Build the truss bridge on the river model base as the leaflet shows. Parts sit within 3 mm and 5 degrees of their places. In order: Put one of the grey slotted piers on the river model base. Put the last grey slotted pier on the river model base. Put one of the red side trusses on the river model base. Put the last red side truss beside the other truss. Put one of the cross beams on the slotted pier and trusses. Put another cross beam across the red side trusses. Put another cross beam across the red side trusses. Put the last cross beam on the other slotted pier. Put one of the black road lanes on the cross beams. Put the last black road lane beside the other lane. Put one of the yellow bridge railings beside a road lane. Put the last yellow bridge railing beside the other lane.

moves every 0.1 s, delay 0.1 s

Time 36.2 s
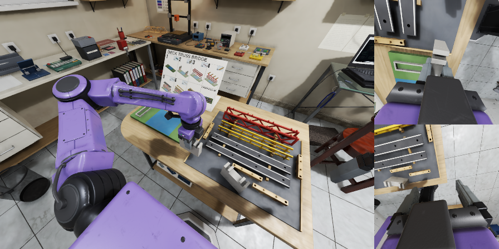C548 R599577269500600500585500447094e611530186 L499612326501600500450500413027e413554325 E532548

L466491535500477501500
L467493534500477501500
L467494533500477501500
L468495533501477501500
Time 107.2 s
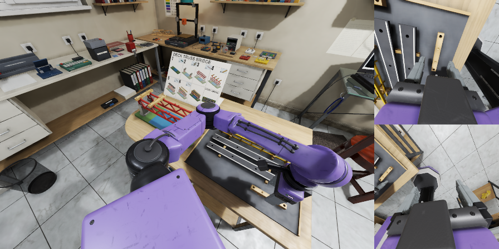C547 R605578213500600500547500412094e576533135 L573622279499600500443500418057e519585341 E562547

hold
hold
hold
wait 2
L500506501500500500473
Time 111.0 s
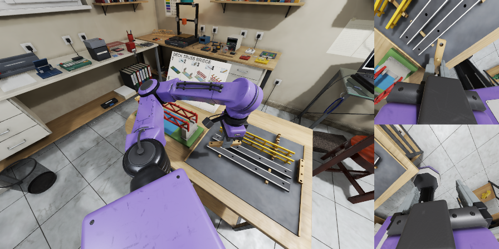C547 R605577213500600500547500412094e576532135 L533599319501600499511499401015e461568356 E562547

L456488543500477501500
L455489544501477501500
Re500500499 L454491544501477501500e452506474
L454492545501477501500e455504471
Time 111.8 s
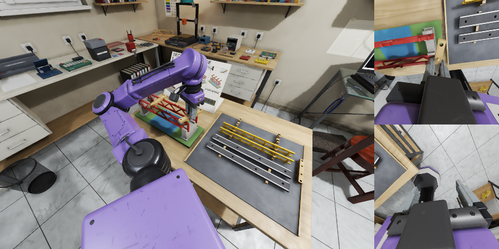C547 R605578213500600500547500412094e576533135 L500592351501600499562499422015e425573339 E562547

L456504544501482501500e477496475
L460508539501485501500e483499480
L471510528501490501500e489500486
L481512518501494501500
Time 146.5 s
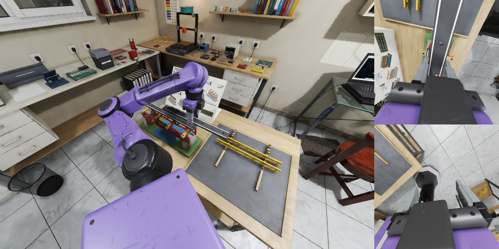C547 R605578213500600500547500412094e576533135 L499604358501600500444501417039e424581337 E562547

L440506529e469506464
L440509528e469501462
L442513527e475503465
L447518525e482508470
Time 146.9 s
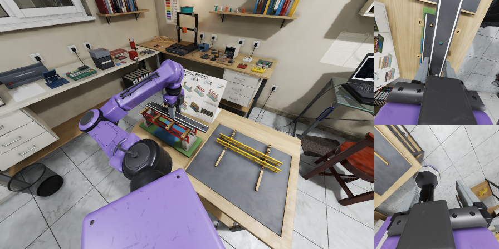C547 R605577213500600500547500412094e576533135 L478607368500600500444500417039e413583324 E562547

L455522522e487511475
L469524515
L483521508
L493515503
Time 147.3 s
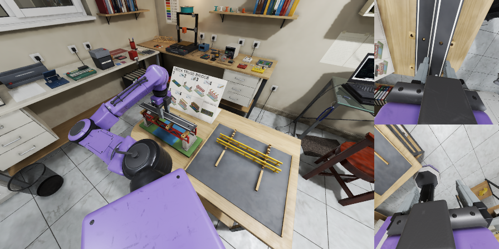C547 R605577213500600500547500412094e576533135 L466615374500600500445500417039e410587317 E562547

L498509501
hold
hold
hold
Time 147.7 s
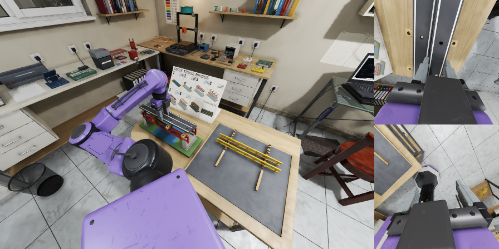C547 R605577213500600500547500412094e576533135 L465618374500600500445500417039e410589316 E562547

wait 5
L500501500500501500500
L500503500
L500504500500502500500
L500504500
L500503499
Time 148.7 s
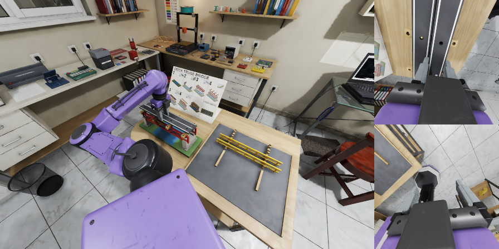C547 R605577213500600500547500412094e576533135 L465619374500600500443500418039e410590316 E562547

L500503499
L500503499
L500502500
hold
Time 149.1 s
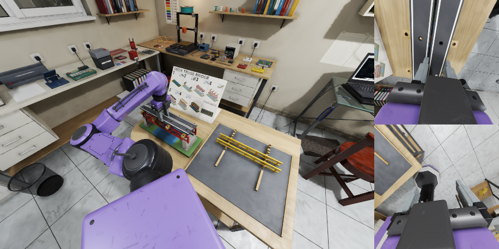C547 R605577213500600500547500412094e576533135 L465620374500600500443500418039e410591316 E562547

hold
L500500500
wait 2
L500500500500500500510
L500499500500500500509
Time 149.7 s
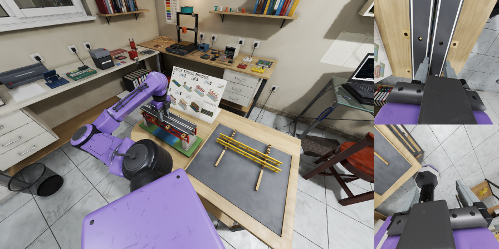C547 R605577213500600500547500412094e576533135 L465620374500600500443500418049e410591316 E562547

hold
hold
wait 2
L506495498
L514490495
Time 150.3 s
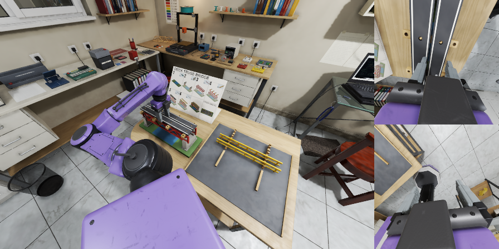C547 R605577213500600500547500412094e576533135 L465620374500600500443500418048e410590316 E562547

L528487490
L541488486
L553492482
L559495480
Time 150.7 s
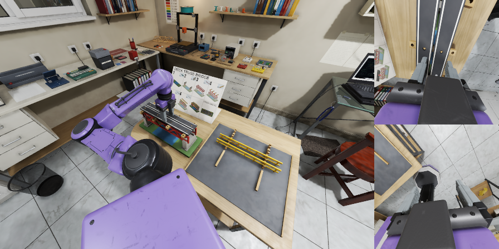C547 R605577213500600500547500412094e576533135 L474616371500600500443500418048e412586321 E562547

L562498478
L563501478
L563503478
L563505478
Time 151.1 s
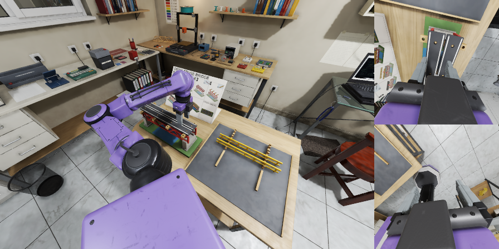C547 R605577213500600500547500412094e576533135 L499615363499600500443500418048e424578337 E562547

L563507478
L563509479
L563511479
L562512479
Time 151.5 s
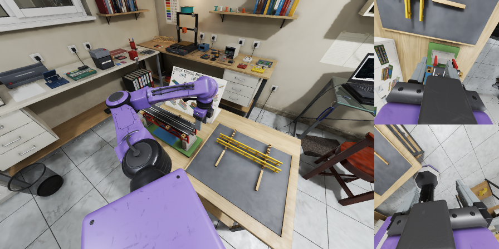C547 R605577213500600500547500412094e576533135 L521618355499600500443499418048e442573350 E562547

L562514479
L562516479
L561518479500499499500
L561519479
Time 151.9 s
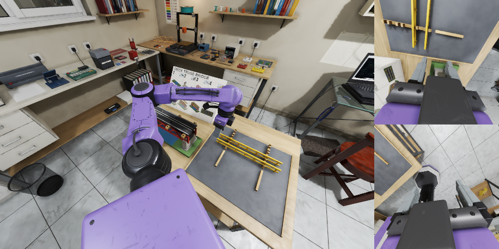C547 R605577213500600500547500412094e576533135 L544623348499600500443499418048e464569357 E562547

L560522480
L558524481500500498500
L554528482
L547528485e548509491
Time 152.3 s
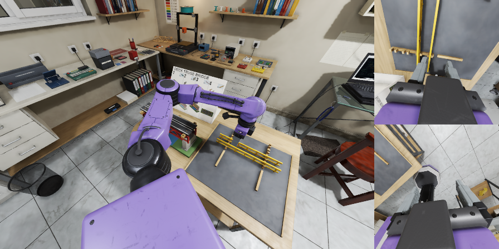C547 R605577213500600500547500412094e576533135 L565632340499600500444499417048e486569356 E562547

L534526489e535512492
L522522494
L511515497
L505508500
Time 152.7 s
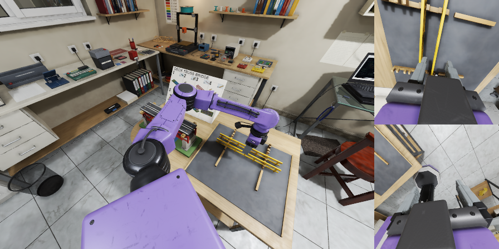C547 R605577213500600500547500412094e576533135 L577641336499600500443499418048e496572354 E562547

L502503501
L501501501
hold
hold
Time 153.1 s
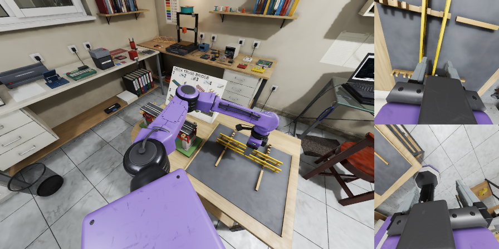C547 R605577213500600500547500412094e576533135 L578642336500600500443500417048e497573354 E562547

hold
L499509501500500500472
L498518502
L498524501
L499522501
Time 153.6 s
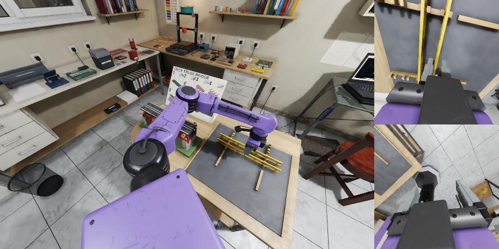C547 R605577213500600500547500412094e576533135 L577647337500600500443500418020e497574354 E562547

L500515500
hold
hold
hold
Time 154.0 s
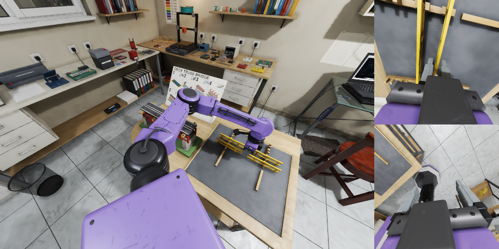C547 R605577213500600500547500412094e576533135 L577651337500600500443500418020e498576354 E562547

L500500500500500500480
hold
hold
hold
hold
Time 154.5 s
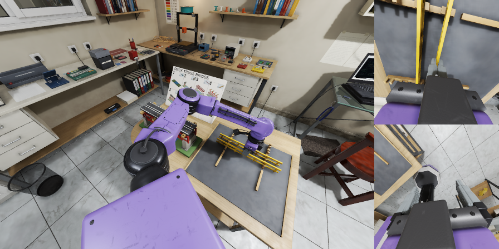C547 R605577213500600500547500412094e576533135 L577651337500600500443500418005e498576354 E562547

hold
L500490500e497498501
L499480501e495494502
L495467503e490489504
L488460506e483485505
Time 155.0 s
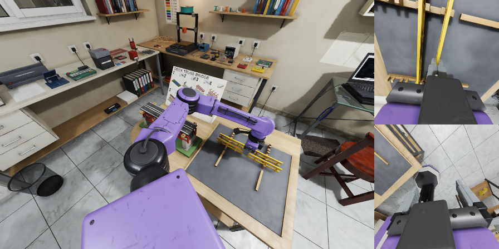C547 R605577213500600500547500412094e576533135 L577647337500600500443500418005e496574354 E562547

L475457512e470485508
L463459519
L454464524
L450468527500499501500
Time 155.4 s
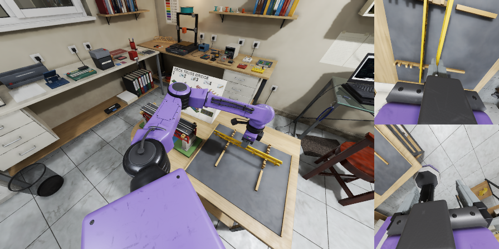C547 R605578213500600500547500412094e576533135 L568632342501600500443501417005e482569357 E562547

L447472527
L447474527
L446476527
L445478528
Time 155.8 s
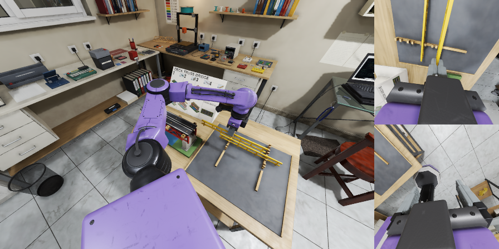C547 R605578213500600500547500412094e576533135 L549622351501600500444501417005e462569357 E562547

L444480529
L444481529
L444482529
L444484529
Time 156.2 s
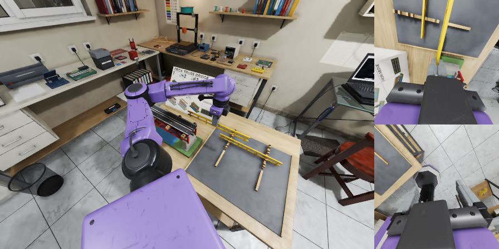C547 R605578213500600500547500412094e576533135 L529614362501600500444501417005e444572351 E562547

L444486530
L443488530
L443489531
L442492530
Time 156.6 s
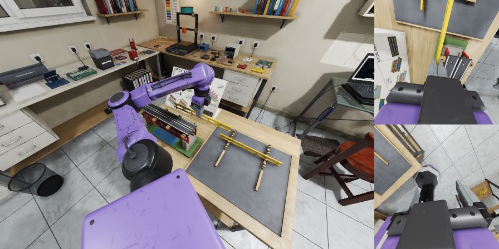C547 R605578213500600500547500412094e576533135 L509609372501600500444501417005e431578344 E562547

L442495530
L442499530
L446505528
L453510525
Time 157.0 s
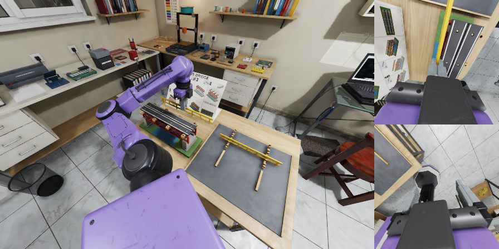C547 R605578213500600500547500412094e576533135 L488608383501600500444500417005e423582336 E562547

L467514518
L480515511
L490512505
L496508502
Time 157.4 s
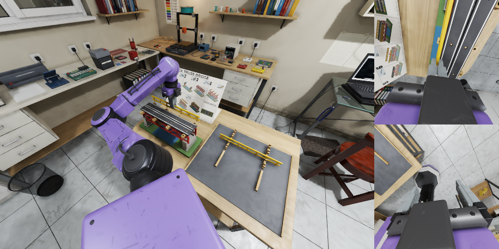C547 R605578213500600500547500412094e576533135 L477612389500600500444500417005e421586333 E562547

hold
L499501500500499500500
hold
hold
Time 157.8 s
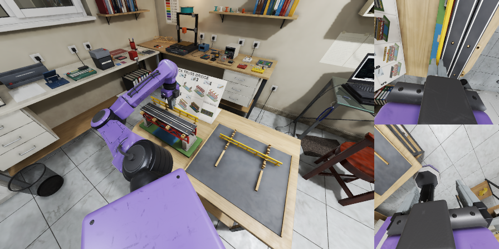C547 R605578213500600500547500412094e576533135 L476614389500600500445500417005e421587333 E562547

hold
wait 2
L500501500500501500500
hold
L500503500500502500500
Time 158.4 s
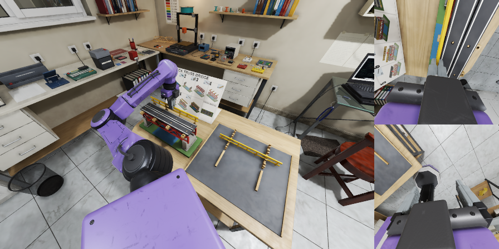C547 R605578213500600500547500412094e576533135 L476614389500600500444500417005e421587333 E562547

L499504501
L499505501
L500505500
L500505500
